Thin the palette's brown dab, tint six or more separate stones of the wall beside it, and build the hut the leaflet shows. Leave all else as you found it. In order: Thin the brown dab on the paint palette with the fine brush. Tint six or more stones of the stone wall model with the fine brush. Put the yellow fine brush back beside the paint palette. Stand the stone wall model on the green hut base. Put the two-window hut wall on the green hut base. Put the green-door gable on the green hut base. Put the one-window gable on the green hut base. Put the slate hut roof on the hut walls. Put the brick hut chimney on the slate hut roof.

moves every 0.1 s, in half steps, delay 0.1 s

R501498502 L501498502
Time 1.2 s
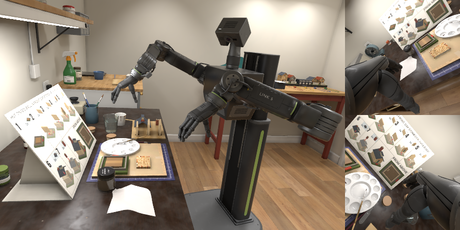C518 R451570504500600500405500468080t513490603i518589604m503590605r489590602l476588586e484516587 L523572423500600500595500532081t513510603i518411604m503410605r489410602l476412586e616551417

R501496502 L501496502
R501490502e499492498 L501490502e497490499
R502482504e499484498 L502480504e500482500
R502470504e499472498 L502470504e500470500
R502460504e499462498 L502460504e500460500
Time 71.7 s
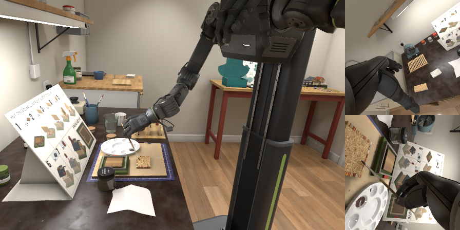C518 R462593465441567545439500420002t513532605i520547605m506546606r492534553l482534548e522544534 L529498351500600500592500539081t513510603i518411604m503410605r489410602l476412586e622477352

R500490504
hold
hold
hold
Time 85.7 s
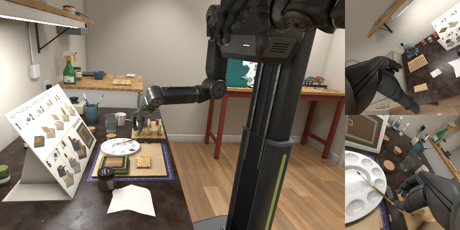C518 R467602501502600502425501567015t513525605i520553605m506554606r492534555l482534549e552550518 L529498351500600500592500539081t513510603i518411604m503410605r489410602l476412586e622477352

Rt500497500i500506501m499497498
Rt499486501i498517502m499487487
Rt500474501i496528501m499484473
Rt500470498i496528497m500488465
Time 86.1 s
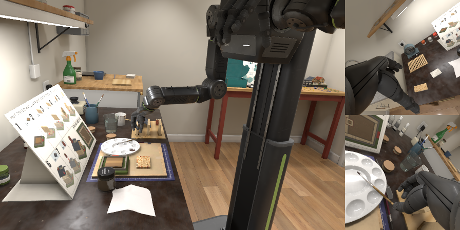C518 R467602501502600502425501567031t512512606i518571608m504540591r492534555l482534549e552550518 L529498351500600500592500539081t513510603i518411604m503410605r489410602l476412586e622477352

Rt501478497i495519496m500495474
Ri496508497m501499487
Rm501500495
Rm500501496
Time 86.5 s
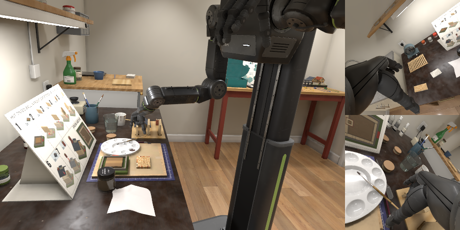C518 R467602501502600502425501567059t513491604i513588604m505536565r492534555l482534549e552550518 L529498351500600500592500539081t513510603i518411604m503410605r489410602l476412586e622477352

hold
Rt500499500
R501498502500498500500
R502500495500490500500
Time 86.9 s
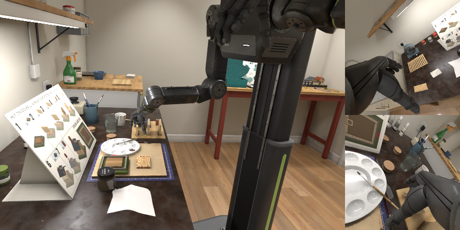C518 R467602501502600502425501567061t513489603i513589604m505537562r492534555l482534549e552550518 L529498351500600500592500539081t513510603i518411604m503410605r489410602l476412586e622477352

R504500487499478498500
R506500472499458494500
R509502460498440492500e495498543
R510502448497426490500
